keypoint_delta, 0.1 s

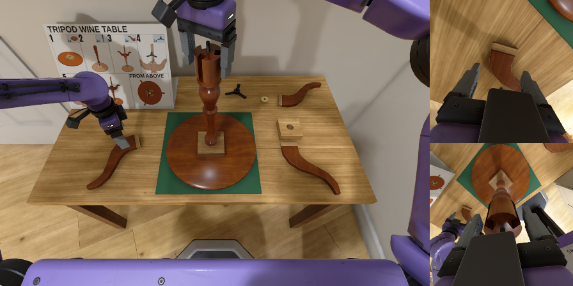R -15 283 379, 0 100 0, 86 -1 -51, 79. L -314 571 391, 0 100 0, 43 0 -90, 80. Base. Head 0 58. Camera 639, 0 85 53, 100 0 0

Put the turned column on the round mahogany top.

R500500500533500477467500523 L500500500 B500500500
